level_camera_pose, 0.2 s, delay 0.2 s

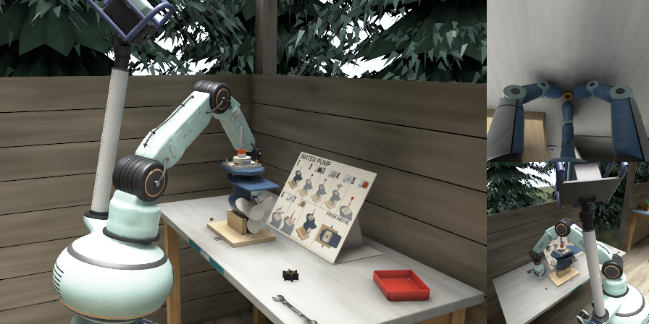R 23 591 1867, 0 100 -1, 100 0 1, 21, tips 0 -19 133, 16 9 132, -16 9 133. Base. Camera 1313, 0 20 98, 100 0 0
R506648717500600499600500501021t500500500i500500500m500500500 B500500500

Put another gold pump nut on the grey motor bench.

R508637714500600499600500499022
